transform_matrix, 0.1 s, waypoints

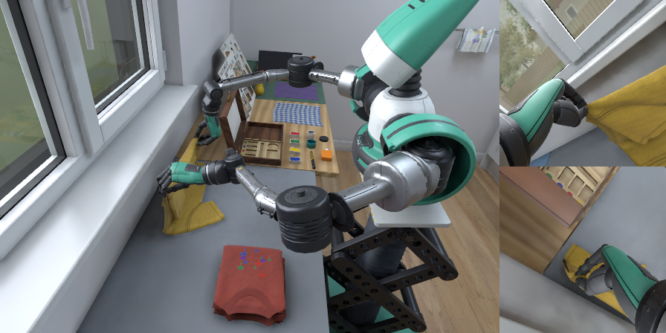R 650 -273 144, 71 -4 -70, -70 -2 -71, 0, tips 14 36 124, 21 48 125, 8 50 126, -12 47 122, -28 49 109. L 649 101 183, 57 3 -82, -82 -1 -57, 0, tips 15 -44 121, 16 -58 126, 5 -57 126, -12 -50 122, -28 -52 109. Base. Camera 356 834 783, 7 -83 -56, -99 -11 4
right matrix: -0.012 -0.703 0.711 0.650 -0.999 -0.020 -0.036 -0.273 0.039 -0.711 -0.702 0.144; gripper: 0.000; thumb: 0.014 0.036 0.124; index: 0.021 0.048 0.125; middle: 0.008 0.050 0.126; ring: -0.012 0.047 0.122; little: -0.028 0.049 0.109
left matrix: 0.023 -0.819 0.573 0.649 -0.999 -0.006 0.032 0.101 -0.022 -0.573 -0.819 0.183; gripper: 0.000; thumb: 0.015 -0.044 0.121; index: 0.016 -0.058 0.126; middle: 0.005 -0.057 0.126; ring: -0.012 -0.050 0.122; little: -0.028 -0.052 0.109
base: 0.000 0.000 0.000

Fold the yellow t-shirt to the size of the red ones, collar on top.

right matrix: -0.026 -0.714 0.700 0.628 -0.998 -0.023 -0.060 -0.274 0.059 -0.700 -0.712 0.128; thumb: 0.019 0.069 0.108; index: 0.019 0.030 0.115; middle: 0.005 0.039 0.120
left matrix: 0.000 -0.817 0.577 0.624 -1.000 -0.001 -0.001 0.101 0.001 -0.577 -0.817 0.166; thumb: 0.019 -0.070 0.108; index: 0.020 -0.037 0.117; middle: 0.004 -0.046 0.121; ring: -0.012 -0.051 0.122; little: -0.028 -0.053 0.109
